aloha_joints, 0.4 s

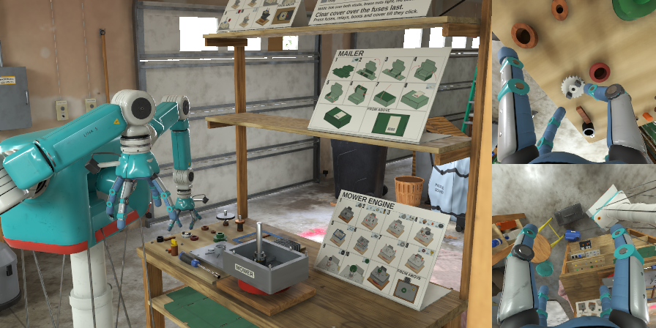R joints 73 75 -39 111 107 -113 -33, 388 -326 443, 0 1 -100, 0 100 1, 126, tips 0 -73 123, 72 0 123, 0 72 123, -72 0 123. L joints 49 110 -139 106 -6 4 -104, 23 628 59, 0 -1 -100, 96 -29 0, 42, tips 0 28 123, 93 0 111, 0 -28 123, -97 0 108. Torso joints 639. Base. Camera 906 -1187 751, -31 93 -21, 95 32 -2
[0.854, 1.928, -2.430, 1.850, -0.098, 0.068, -1.808, 0.34, 0.000, 0.028, 0.123, 0.093, 0.000, 0.111, 0.000, -0.028, 0.123, -0.097, 0.000, 0.108, 1.276, 1.310, -0.680, 1.940, 1.860, -1.969, -0.578, 1.00, 0.000, -0.073, 0.123, 0.072, 0.000, 0.123, 0.000, 0.072, 0.123, -0.072, 0.000, 0.123, 0.639, 0.000, 0.000, 0.000]

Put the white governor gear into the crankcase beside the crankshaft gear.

[0.578, 1.886, -2.172, 1.831, 0.495, 0.069, -2.373, 0.34, 0.000, 0.027, 0.123, 0.096, 0.000, 0.109, 0.000, -0.028, 0.123, -0.096, 0.000, 0.108, 1.273, 1.311, -0.680, 1.943, 1.859, -1.966, -0.577, 1.00, 0.000, -0.073, 0.123, 0.072, 0.000, 0.123, 0.000, 0.072, 0.123, -0.072, 0.000, 0.123, 0.640, 0.000, 0.000, 0.000]
